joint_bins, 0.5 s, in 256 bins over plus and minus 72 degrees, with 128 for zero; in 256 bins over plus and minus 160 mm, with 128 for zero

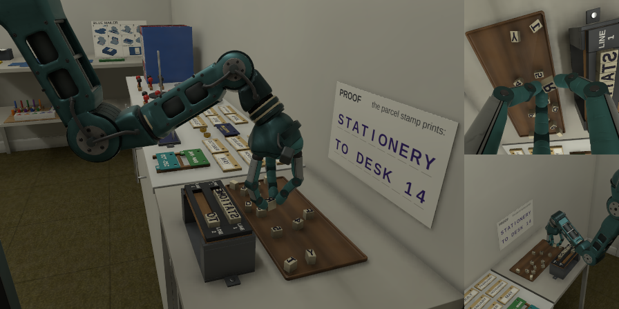R joints 11 12 108 -20 -82 -154, 486 -122 836, 4 -3 -100, -75 66 -5, 14, tips 0 -8 153, 25 14 153, -7 4 153. Torso joints 654. Base. Camera 236 -663 1173, 27 88 -39, 96 -29 0

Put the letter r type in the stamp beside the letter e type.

101 107 170 101 101 164 0 128 128 128 128 128 128 128 128 128 128 128 128 128
